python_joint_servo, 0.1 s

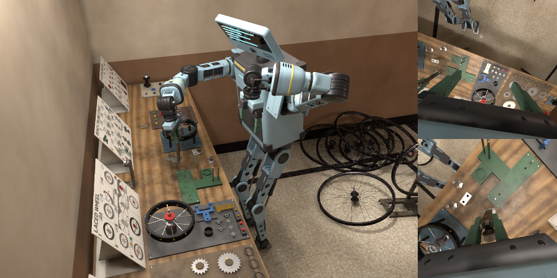R joints 100 0 -93 55 -75 88 -84, 507 41 190, -16 12 -98, 65 76 -2, 24. L joints 16 126 18 117 133 -94 32, 285 374 431, 0 0 -100, 0 100 0, 110. Torso joints 511. Base. Camera 863 1386 1166, -30 -76 -58, -93 37 -1
right.servo_j([1.753, -0.005, -1.624, 0.965, -1.315, 1.535, -1.464])
right.gripper.move(0.024)
left.servo_j([0.282, 2.197, 0.313, 2.040, 2.325, -1.633, 0.560])
left.gripper.move(0.110)
torso.move(0.511)
base.move(0.000, 0.000, 0.000)

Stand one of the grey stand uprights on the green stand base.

right.servo_j([1.778, -0.039, -1.633, 0.961, -1.307, 1.482, -1.186])
right.gripper.move(0.000)
left.servo_j([0.279, 2.197, 0.313, 2.041, 2.325, -1.632, 0.560])
